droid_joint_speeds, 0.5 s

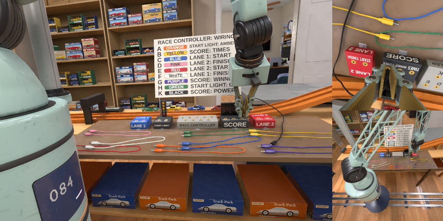R joints -34 47 120 106 23 -161, 593 529 74, 5 49 -87, -100 -1 -6, 11. Torso joints 200. Base. Camera 414 -307 303, -17 95 -25, 98 16 -7

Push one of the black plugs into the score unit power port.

[0.00, 0.04, -0.01, 0.07, 0.01, -0.08, 1.00, 0.000, 0.000, 0.000, 0.000]
